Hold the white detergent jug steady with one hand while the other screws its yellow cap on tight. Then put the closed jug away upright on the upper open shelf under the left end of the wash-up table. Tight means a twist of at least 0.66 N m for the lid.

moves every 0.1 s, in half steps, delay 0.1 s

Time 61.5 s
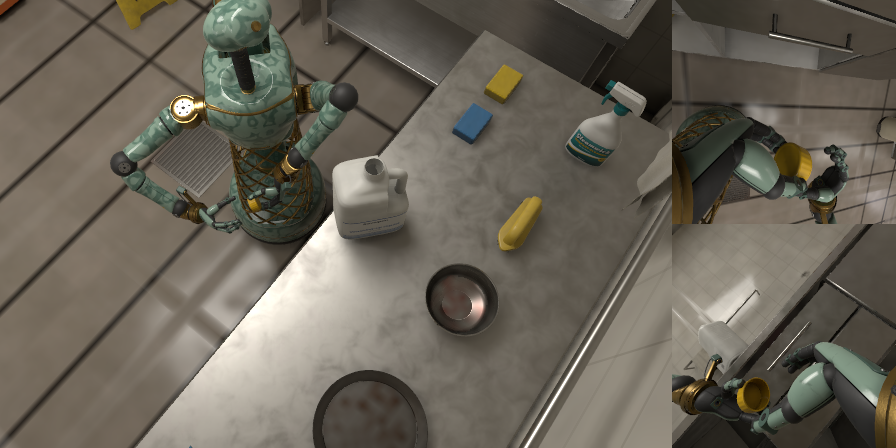C569 R421864405592474530526483405072t513497605i517581606m503581605e344844433 L437859409408526471470405509040t512487605i517434605m504435605e500788450

R500478502e502480498 L500478502e500482496
R502472502e502474498 L500474502e500476496
R502466502e502466498 L502466502e500468496
R502460502e502460498 L502460502e502462496
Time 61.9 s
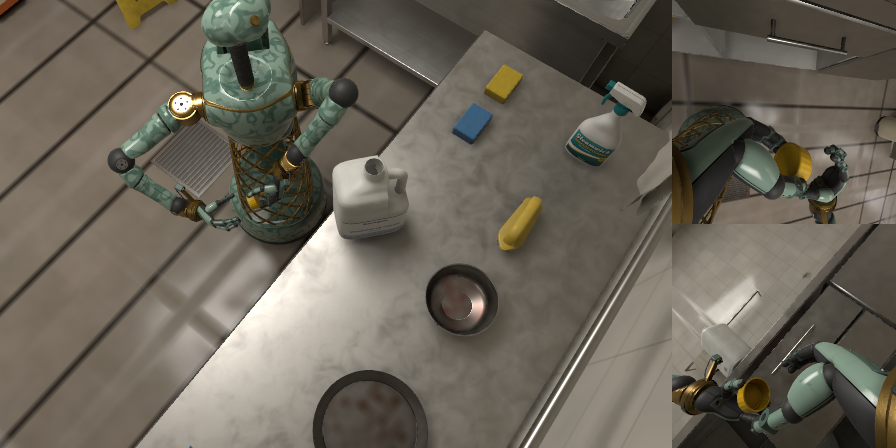C569 R421859405592474530526483405072t513497605i517581606m503581605e344839433 L436854409408526471470405509040t512487605i517434605m504435605e499783450

R502454502e500456498 L502454504e504462498
R502448502e498454500 L502450502e508460502
R500448502e498454502 L500450502e506462502
R500456502e500458500 L500456502e504464498
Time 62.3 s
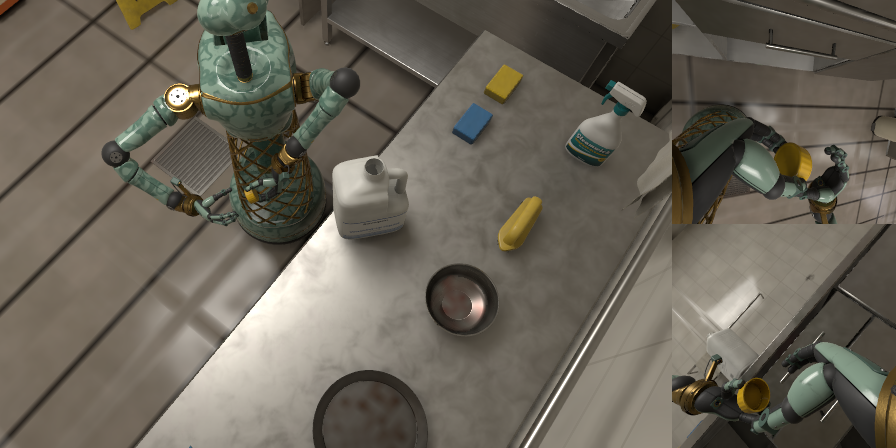C569 R421848405592474530526483405072t513497605i517581606m503581605e343830433 L437844409408526471470405509040t512487605i517434605m504435605e500774451

R502462502e502462498 L502460502t504467489m500510498e502464496
R502460502e502462498 L502462502e500462496
R502458502e502460498 L502460502e502462496
R502458502e502458498 L502458504e502462496
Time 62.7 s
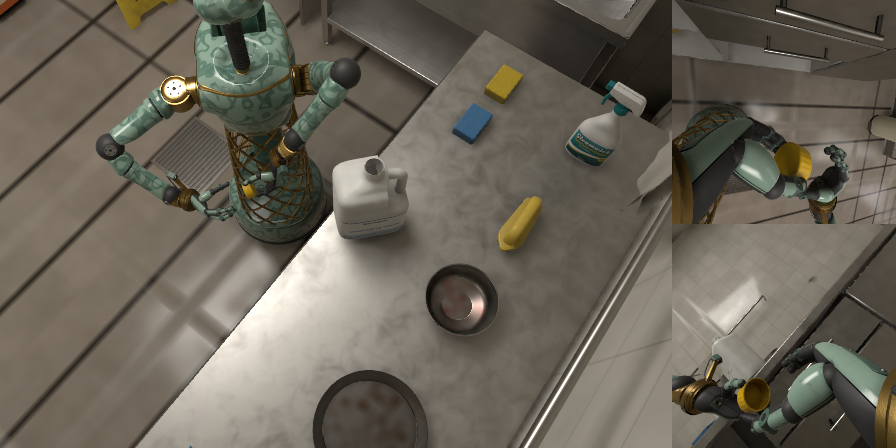C569 R420840405592474530526483405072t513497605i517581606m503581605e343821433 L437835409408526471470405509040t513486604i517434605m503435606e500765451

R502460502e504460496 L502460504e500462494
R502460502e502460496 L500460502e500462494
R502460502e502460498 L500462502e500462494
R500458502e502458498 L502458502e502462496
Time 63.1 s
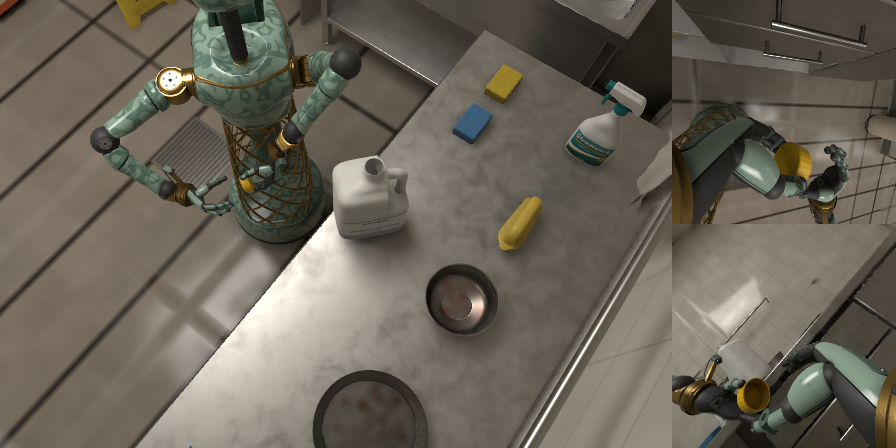C569 R421831405592474530526483405072t513497605i517581606m503581605e343812433 L436826409408526471470405509040t513486604i517434605m503435606e500756451

R500454502e500456498 L502454502e504460498
R502456502e502458498 L502456502e502460498
R502460504e502460496 L502460504e500462496
R502460502e502460496 L502462504e500464494
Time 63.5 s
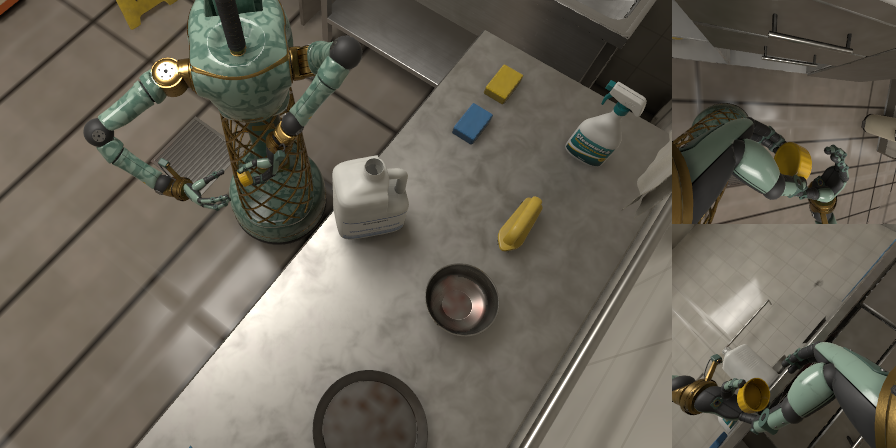C569 R420821405592474530526483405072t513497605i517581606m503581605e343802433 L437816409408526471470405509040t513486604i517434605m503435606e501747451

R502456502e502458498 L500458502e502462496
R502458502e502460498 L500458502e502462496
R502460502e502460498 L502460502e502462496
R502460502e502462498 L502462504e500464494
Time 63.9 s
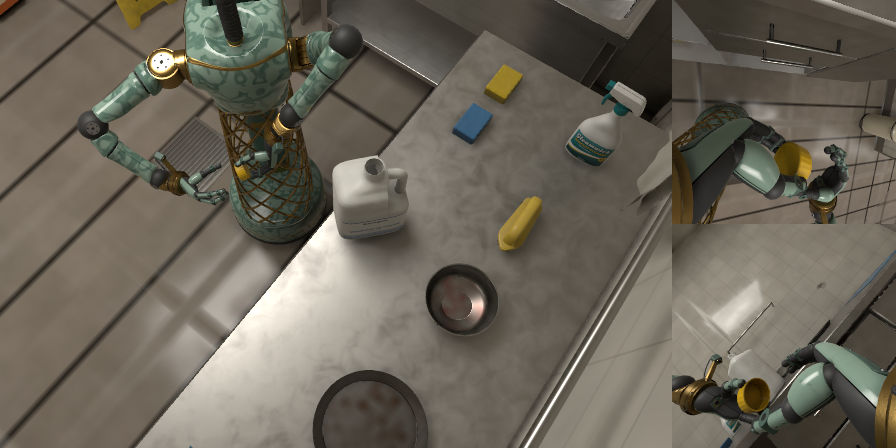C569 R420812404592474530526483405072t513497605i517581606m503581605e343793433 L436807409408526471470405509040t513486604i517434605m503435606e500738451

R502458504e502460498 L502458504e502462496
R502458504e502458496 L502458502t502468490e502462496
R502458502e502458498 L502458502e502462496
R502460502e502460498 L502460502e500462494
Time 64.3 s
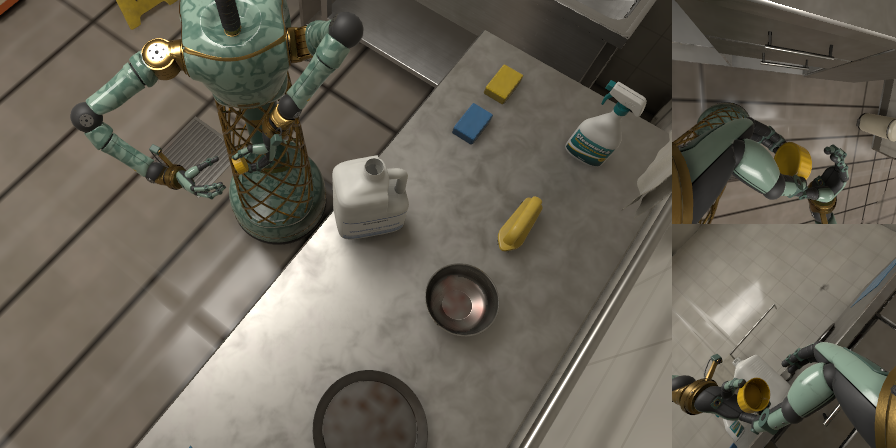C569 R421803405592474530526483405072t513497605i517581606m503581605e343784433 L437798409408526471470405509040t513486604i517434605m503435606e500729451

R500460502e502458498 L502460504e500462494
R502458502e502458496 L502460504e500462494
R502454502e502456498 L500456502e502462496
R502456504e502458498 L500456502e502462496
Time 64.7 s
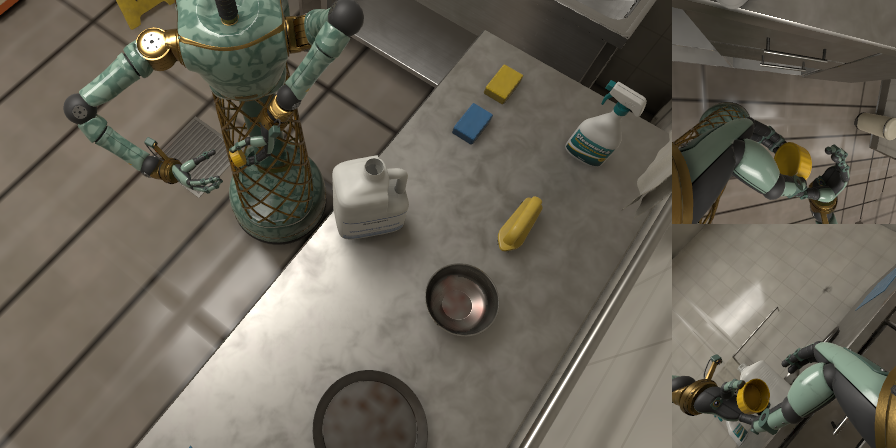C569 R420794404592474530526483405072t513497605i517581606m503581605e343775433 L437789409408526471470405509040t512486604i517434605m503435606e500720451

R502460504e502460498 L502460504e502462496
R502460502e502460496 L502460504e502462496
R502460502e502460496 L502460502e502464494
R502458502e502460498 L502460502e502464494
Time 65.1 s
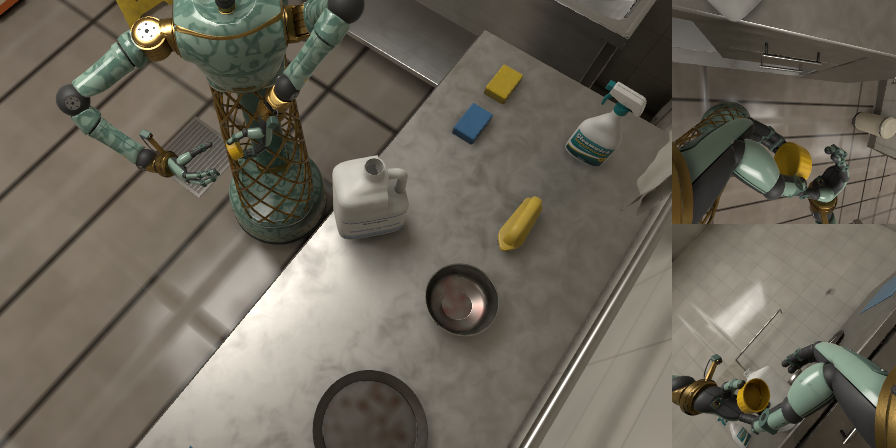C569 R420785404592474530526483405072t513497605i517581606m503581605e343766433 L436780409408526471470405509040t512486604i517434605m503435606e500711451

R502456504e502458498 L502458504e502462496
R502456504e502458498 L502456504e502462496
R502460502e504460496 L502460504e500462494
R502466502e506462494 L502466502e496464490
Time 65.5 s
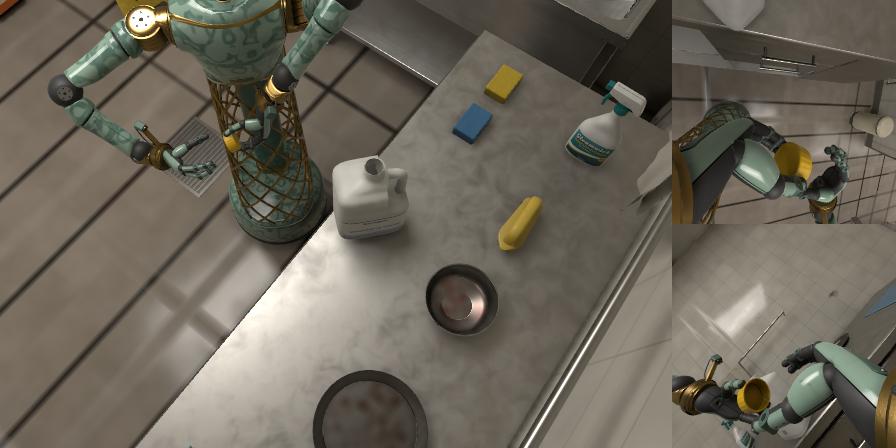C569 R420776405592474530526483405072t513497605i517581606m503581605e343757433 L437771409408526471470405509040t512486604i517434605m503435606e500702451

R502472504e506468494 L502472502e494466488
R502480504e504476496 L502480502e498478490
R502486502e502486496 L502486504e502490494
R502492502e502494498 Le502498498
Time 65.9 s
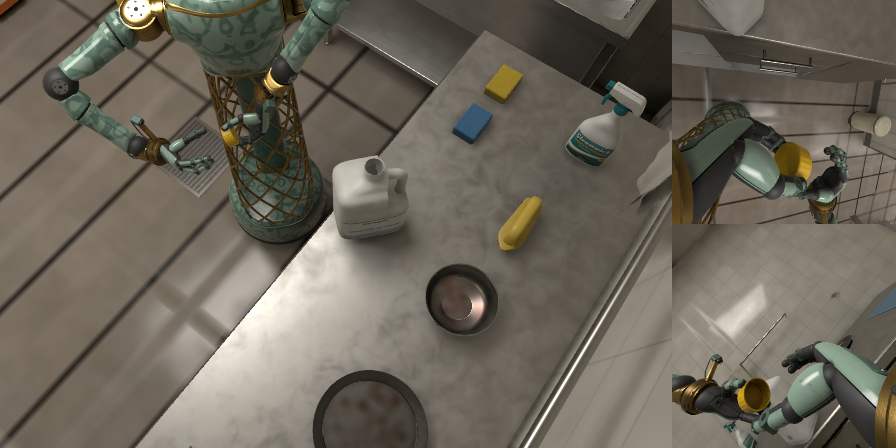C569 R420771405592474530526483405072t513497605i517581606m503581605e344750433 L437766409408526471470405509040t512486604i517434605m503435606e499694450

hold
hold
hold
L506494502500500496500
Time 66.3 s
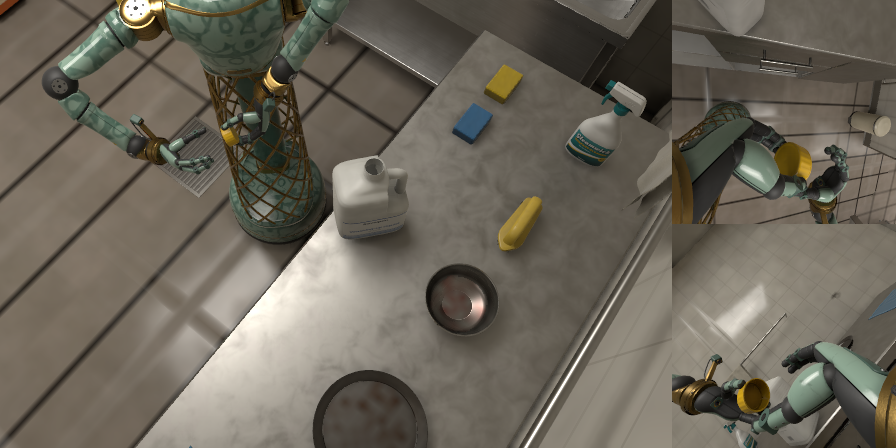C569 R420770405592474530526483405072t513497605i517581606m503581605e344749433 L437765409408526471470405509040t512486604i517434605m503435606e499693450

L514488500500502490500
L524482499502504484500
L534476499503506476500
R504498502 L542470497503508468500
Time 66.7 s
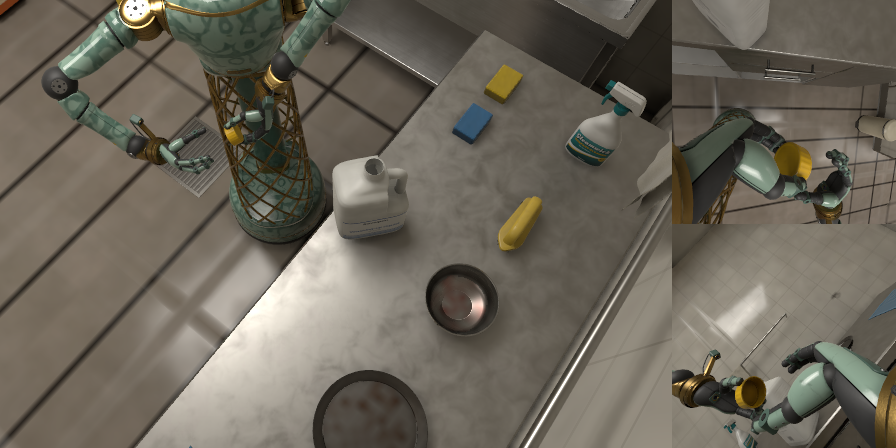C569 R420770405592474530526483405072t513497605i517581606m503581605e344749433 L440763409410535473461408508040t512486604i517434605m503435606e501692453

R508496498500502504500 L546466497505510464500t501468490i501523495
R520494491498502508500 L548464495505510464500
R532492485498502514500 L548466495505510464500e496494508
R551488475495504522500 L548466495505508462500e490492504
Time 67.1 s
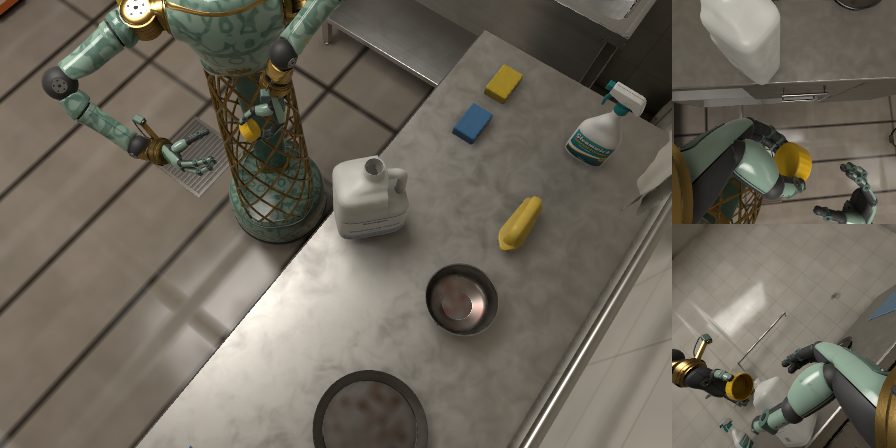C569 R423770403593478529526483405072t513497605i517581606m503581605e344749432 L450756407421558480439421510039t510486604i519434605m504434606e503690458

R563484466495506526500 L552468495505508462500
R571482462495506530500 L562472492505510462500t505469490m500512497
R577480460493508532500 L572474490503510462500
R579480460493508534500 L584478488503510462500t507469490
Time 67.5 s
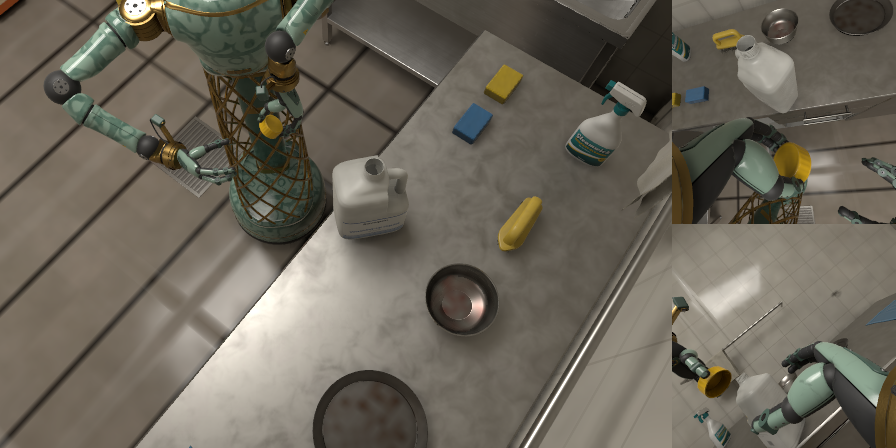C569 R437767394596498526526485405072t513497605i517581606m503581605e348745427 L463750405440579488420441512039t509486604i520434606m504434606e501688460

R579480460493508532500 L594480485505508462500
R581480466493506530500 L600484483505508462500e504508488
R583482472495506528500 L602486483503510462500e508510486
R585484480495506524500 L602488483503510464500
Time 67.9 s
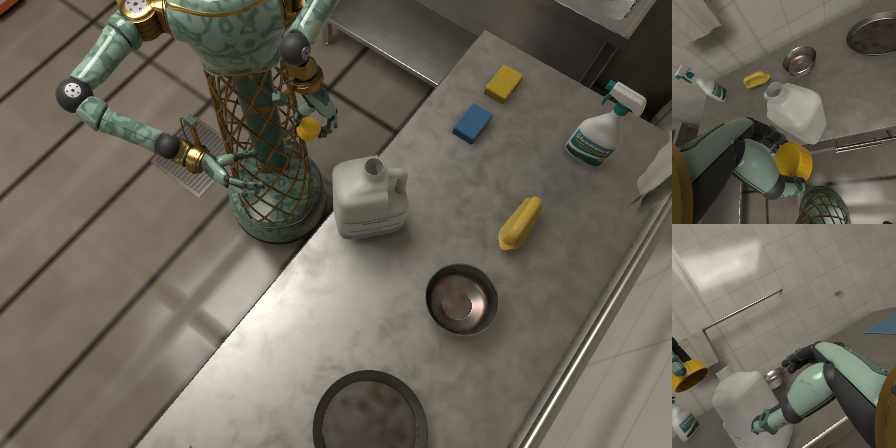C569 R454764386595521522525486404072t513497605i517581606m503581605e358741419 L484746401463593494408465516040t512486604i520434606m504434606e501688460

R586484484495504522500 L598490483503508464500
R588484488496504518500 L590494486503508466500
R588484494496506516500 L580500488503506470500
R586484496496506516500 L564504492503506478500e510514482
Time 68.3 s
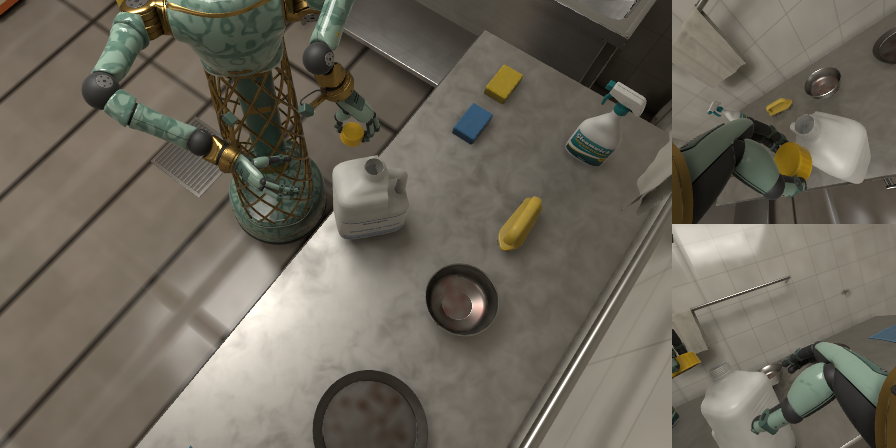C569 R473761381591536519524488404072t513497605i517581606m503581605e378727412 L506744397487599499403488522040t512486604i520434606m504434606e502689459

R582486496496504514500 L548506495500504482500
R576492498498502512500 L532504497500502488500t505468490i497523494m500511497
R568496500498502508500 L518504498500502492500
R560500504498502504500 L506502500
